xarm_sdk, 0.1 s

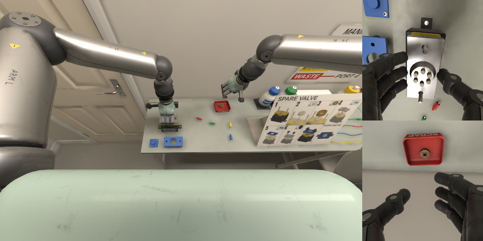R 598 -276 169, 36 -3 -93, -9 99 -6, 35, tips 0 -27 145, 23 25 146, 0 26 147, -23 25 146. L 463 67 110, -3 1 -100, 100 1 -3, 40, tips 0 29 144, 23 -29 146, 0 -29 146, -23 -29 146. Base. Head 0 60. Camera 123 -1 679, 50 0 -87, 0 -100 0
right.set_servo_cartesian([597.7, -275.5, 168.7, -176.1, 20.8, -173.4])
right.set_gripper_position(239)
right.move_thumb(0.0, -27.1, 145.1)
right.move_index(23.0, 25.2, 146.1)
right.move_middle(0.0, 26.0, 147.0)
right.move_ring(-23.0, 24.6, 146.2)
left.set_servo_cartesian([462.6, 67.0, 109.5, -178.3, -0.4, 90.8])
left.set_gripper_position(272)
left.move_thumb(0.0, 29.4, 144.4)
left.move_index(23.0, -28.7, 146.2)
left.move_middle(0.0, -28.7, 146.4)
left.move_ring(-23.0, -28.7, 146.1)
base.move(0.0, 0.0, 0.0)
head.move(0.0, 60.1)

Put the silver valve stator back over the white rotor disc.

right.set_servo_cartesian([597.7, -275.9, 168.6, -176.0, 20.8, -173.4])
right.move_thumb(0.0, -27.2, 145.1)
right.move_index(23.0, 25.3, 146.0)
right.move_middle(0.0, 26.3, 147.4)
right.move_ring(-23.0, 24.9, 146.3)
left.set_servo_cartesian([462.8, 66.3, 108.8, -178.2, -0.4, 90.8])
left.set_gripper_position(177)
left.move_thumb(0.0, 24.4, 143.4)
left.move_index(23.0, -25.7, 146.2)
left.move_middle(0.0, -25.7, 146.4)
left.move_ring(-23.0, -25.7, 146.1)
base.move(-0.1, 0.0, 0.0)
head.move(-0.1, 59.9)
